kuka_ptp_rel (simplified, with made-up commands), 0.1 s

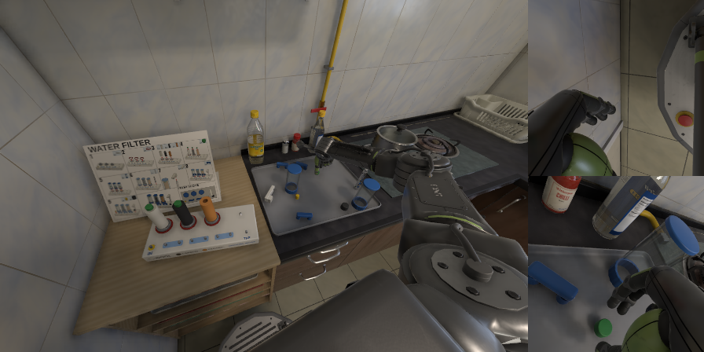R joints 67 59 -87 66 47 -56 78, 556 -540 863, -1 -1 -100, 62 -79 0, 40, tips 15 19 124, 23 74 126, 6 74 125, -10 40 66, -21 39 59. L joints 23 28 -122 58 59 -36 102, 28 256 487, -76 -24 -61, -39 -59 71, 96, tips 15 12 123, 21 -106 124, 4 -106 125, -13 -107 122, -28 -104 102. Torso joints 473. Base. Head -25 45. Camera 96 -36 1444, 64 -30 -71, -42 -91 0

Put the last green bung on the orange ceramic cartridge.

R: PTP_REL {A1 0.41, A2 -0.46, A3 -1.70, A4 -0.71, A5 0.33, A6 1.00, A7 0.74}
R: GRIP(39.6)
L: PTP_REL {A1 -0.03, A2 -0.04, A3 0.01, A4 -0.10, A5 0.05, A6 0.04, A7 -0.06}
